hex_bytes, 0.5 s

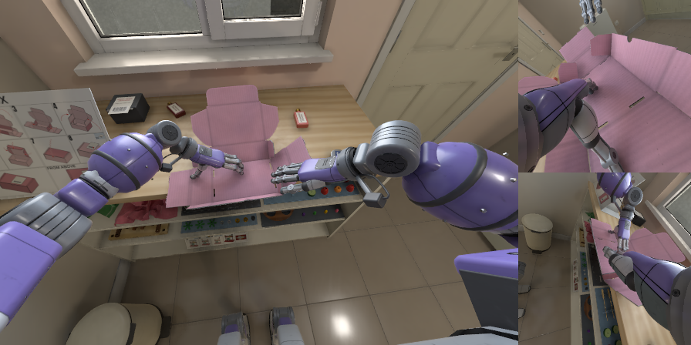R 130 420 232, 9 100 -3, -88 9 46, 30, tips 55 104 74, 26 144 97, 5 153 102, -18 145 98. L -144 533 370, 1 100 2, -99 2 -12, 96, tips 15 36 106, 21 -130 107, 4 -130 108, -13 -131 104. Base. Head -6 54. Camera 1391, 0 81 59, 100 0 0

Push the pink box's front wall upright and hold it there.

904D0E72F5637D9CACB0F8008008008008008008008008008008008008008008008008008000008008008008008008007FF7F4800800800800800800800800800
